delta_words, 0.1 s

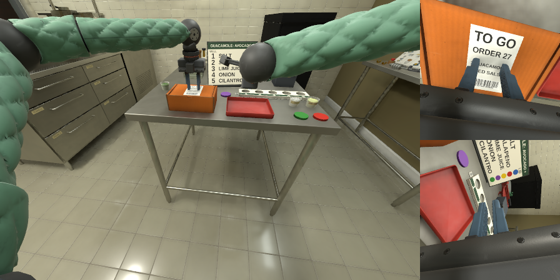R 139 157 590, 12 34 93, 5 -94 34, 10. L -77 251 709, 1 100 4, 99 0 -13, 36. Base. Camera 345, 0 63 78, 100 0 0

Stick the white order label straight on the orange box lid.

R left 1 down 1 away 1 tipaway 0 L left 1 down 5 away 1 tipaway 0 B500500500
